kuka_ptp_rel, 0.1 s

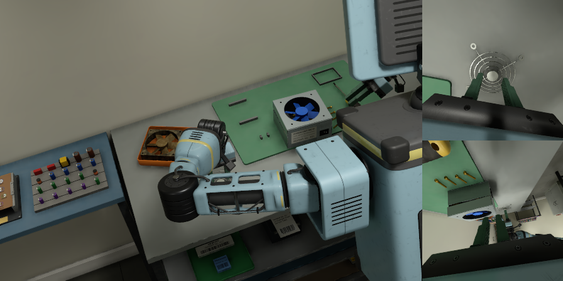R joints 91 44 -76 106 106 -48 -39, 480 -42 155, 2 80 -60, -100 3 0, 15. L joints 102 76 -96 108 -98 75 -143, 422 430 41, 0 0 -100, -6 100 0, 42. Torso joints 441. Base. Camera -572 575 1235, 69 -10 -71, -26 -96 -13

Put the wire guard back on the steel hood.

R: PTP_REL {A1 0.00, A2 0.03, A3 0.00, A4 0.05, A5 -0.01, A6 0.01, A7 0.01}
L: PTP_REL {A1 -0.64, A2 -0.21, A3 -0.22, A4 -0.30, A5 -0.41, A6 -0.77, A7 0.05}
